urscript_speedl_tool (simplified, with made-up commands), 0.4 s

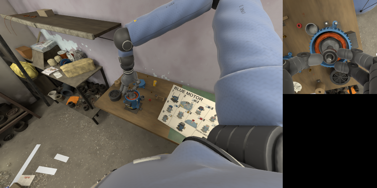R -72 517 471, 2 100 5, -74 4 -67, 24, tips 0 -25 159, 15 23 160, -15 20 160. Base. Head -20 49. Camera 712, 0 76 65, 100 0 0

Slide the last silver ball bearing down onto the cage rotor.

speedl(in_tool([-0.001, 0.000, 0.001, 0.00, 0.00, 0.00]), a=5)
rq_move(211)
set_thumb([0.000, -0.021, 0.008])
set_index([0.000, 0.018, 0.005])
set_middle([0.000, 0.018, 0.007])
set_base([0.000, 0.000, 0.000])
set_head([0.00, 0.00])
